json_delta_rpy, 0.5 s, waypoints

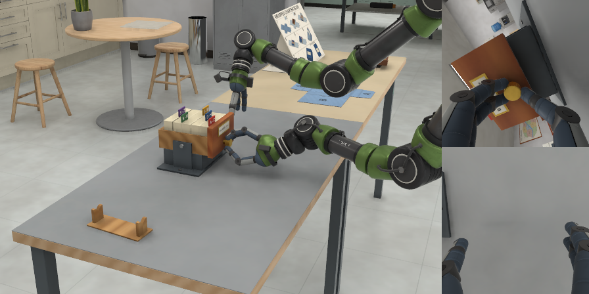R 632 -465 72, 8 -2 -100, -18 -98 0, 126, tips 0 -79 143, 12 78 145, -12 77 145. L 633 -197 72, 94 -34 1, 19 50 -84, 14, tips 0 14 144, 12 -18 147, -12 -16 145. Base. Camera 537 1353 691, 7 -92 -37, -100 -8 0

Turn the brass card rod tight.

{"right": {"position": {"x": 0.2, "y": 0.4, "z": 0.1}, "rotation": {"roll": -0.2, "pitch": -0.3, "yaw": 0.5}, "thumb": {"thumb_x": 0.0, "thumb_y": -0.6, "thumb_z": -0.1}, "index": {"index_x": 0.0, "index_y": 0.8, "index_z": -0.4}, "middle": {"middle_x": 0.0, "middle_y": 0.5, "middle_z": 0.1}}, "left": {"position": {"x": -1.6, "y": -2.3, "z": -0.4}, "rotation": {"roll": 8.1, "pitch": -2.5, "yaw": 0.0}, "grip": 0.00, "thumb": {"thumb_x": 0.0, "thumb_y": -8.5, "thumb_z": -3.9}, "index": {"index_x": 0.0, "index_y": 11.9, "index_z": -4.0}, "middle": {"middle_x": 0.0, "middle_y": 6.5, "middle_z": -2.8}}, "base": {"forward": 0.6, "left": 0.2, "turn_left": 0.0}}
